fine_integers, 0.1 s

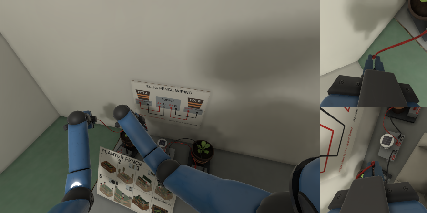R 617 -41 1098, 19 -41 -89, -98 -7 -18, 10. L 734 253 1109, 63 4 -78, -78 -6 -63, 10. Base. Camera 110 -18 1757, 70 -16 -69, -22 -98 0
61668,-4065,109772,20887,-20229,6432,1004,73360,25311,110945,-18907,17489,-6230,1011,0,0,0

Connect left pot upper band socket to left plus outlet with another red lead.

61244,-3385,109482,19847,-22031,5766,0,73087,24812,110475,-19183,17743,-6342,0,-5,-8,1
